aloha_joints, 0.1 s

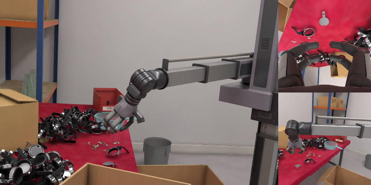R joints -90 269 270 -30 -89 -2, 181 1022 155, 50 2 -87, -3 100 0, 22, tips 18 -19 130, 18 19 131, -18 19 131, -18 -19 131. Torso joints 758. Camera -774 2070 606, 61 -76 -20, -77 -64 7
[-1.563, 0.269, 0.270, -0.525, -1.552, -0.028, 0.17, 0.018, -0.019, 0.130, 0.018, 0.019, 0.131, -0.018, 0.019, 0.131, -0.018, -0.019, 0.131, 0.758]

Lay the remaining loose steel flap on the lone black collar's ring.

[-1.559, 0.268, 0.269, -0.524, -1.547, -0.035, 0.18, 0.018, -0.018, 0.131, 0.018, 0.019, 0.131, -0.018, 0.019, 0.131, -0.018, -0.019, 0.131, 0.758]
